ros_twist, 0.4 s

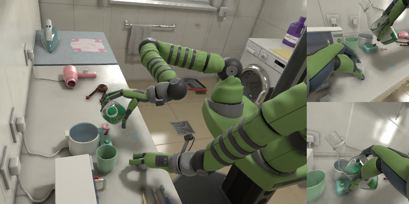R 646 -74 131, 52 1 -85, 71 -56 43, 82, tips 16 -4 146, 23 92 145, 6 92 145. L 558 70 27, 4 -59 -80, -98 15 -16, 34, tips 15 -21 148, 23 -70 144, 6 -70 143. Camera 822 614 704, -35 -75 -56, -94 32 15

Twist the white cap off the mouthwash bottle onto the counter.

right_twist: {linear: {x: 0.000, y: 0.000, z: 0.000}, angular: {x: 0.00, y: 0.00, z: 0.00}}
right_gripper: {position: 0.067}
right_thumb: {thumb_x: 0.000, thumb_y: 0.000, thumb_z: 0.000}
right_index: {index_x: 0.000, index_y: 0.000, index_z: 0.000}
right_middle: {middle_x: 0.000, middle_y: 0.000, middle_z: 0.000}
left_twist: {linear: {x: 0.001, y: 0.001, z: -0.001}, angular: {x: 0.00, y: 0.00, z: 0.00}}
left_gripper: {position: 0.019}
left_thumb: {thumb_x: 0.000, thumb_y: 0.000, thumb_z: 0.000}
left_index: {index_x: 0.000, index_y: 0.000, index_z: 0.000}
left_middle: {middle_x: 0.000, middle_y: 0.000, middle_z: 0.000}
